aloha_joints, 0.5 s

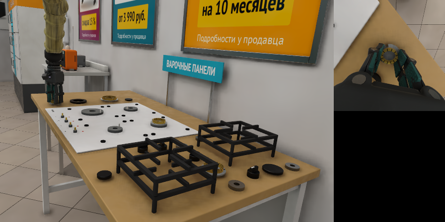R joints 112 -17 51 83 -56 -52 55, 635 333 31, 0 0 -100, -42 91 0, 38. Torso joints 657. Base. Camera 298 -1084 344, 59 77 -24, 81 -59 7
[1.948, -0.291, 0.885, 1.441, -0.984, -0.902, 0.961, 0.34, 0.657, 0.000, 0.000, 0.000]

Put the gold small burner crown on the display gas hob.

[1.952, -0.290, 0.887, 1.442, -0.980, -0.905, 0.959, 0.00, 0.657, 0.000, 0.000, 0.000]
